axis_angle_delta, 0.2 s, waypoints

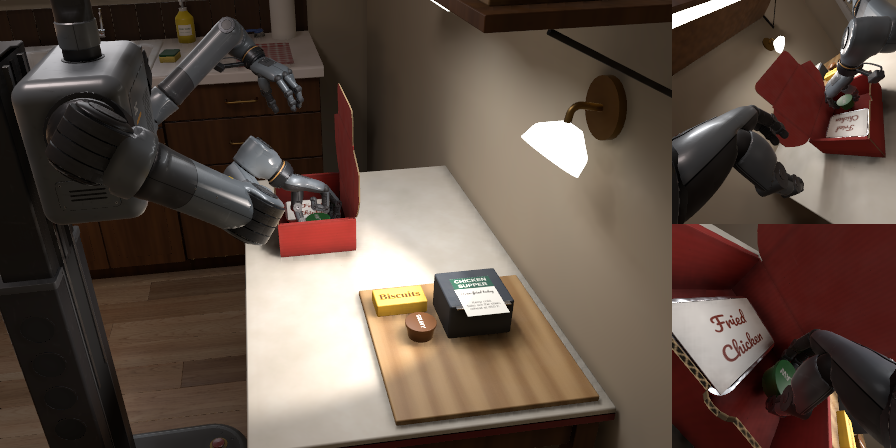R 453 189 47, 17 -27 -95, 97 19 13, 48, tips 18 13 124, 26 77 124, 6 78 124, -14 43 57. L 411 492 235, 31 -14 -94, -62 72 -31, 62, tips 17 -8 124, 27 -86 125, 6 -86 125, -13 -40 67. Base. Camera 312 -1103 770, 12 86 -49, 99 -16 -3

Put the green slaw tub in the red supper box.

right position: 0.1 -0.1 -1.5; rotation: 0.91 0.37 0.20 0.3; gripper: 3.3; thumb: 0.0 1.0 -0.1; index: 0.0 -0.5 -0.1; middle: 0.0 -0.5 -0.1; ring: 0.0 0.0 0.0
left position: 0.0 0.0 0.0; gripper: 6.2; thumb: 0.0 0.0 0.0; index: 0.0 0.0 0.0; middle: 0.0 0.0 0.0; ring: 0.0 0.0 0.0
base: 0.0 0.0 0.0
